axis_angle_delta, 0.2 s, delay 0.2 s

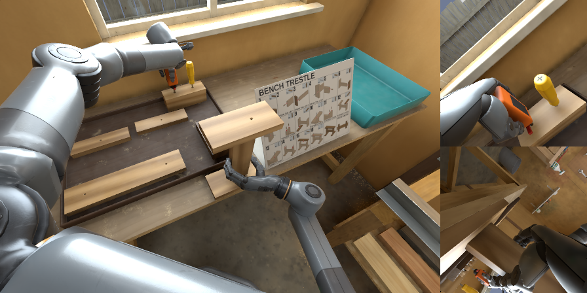R 469 59 952, 74 67 1, -67 74 -1, 63, tips 17 8 124, 27 88 125, 6 88 124, -16 88 121. L 771 430 1003, -1 -1 -100, -77 -63 1, 35, tips 16 -20 123, 26 -71 125, 6 -72 125, -14 -63 121. Base. Camera 120 21 1499, 57 17 -80, 29 -96 0

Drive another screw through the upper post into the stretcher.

right position: 0.0 -0.1 -0.4; rotation: -0.66 0.74 -0.14 0.3; gripper: 4.8; thumb: 0.7 4.8 -1.3; index: 0.1 -2.8 -0.3; middle: -0.2 -1.7 -0.3; ring: -0.5 -0.7 -0.1
left position: 0.1 0.1 5.3; rotation: -0.26 0.96 -0.06 1.1; gripper: 2.1; thumb: 0.4 -3.9 -1.5; index: -0.3 3.1 -1.1; middle: 0.0 2.1 -0.8; ring: 0.0 0.0 0.0
base: 0.0 0.0 0.0
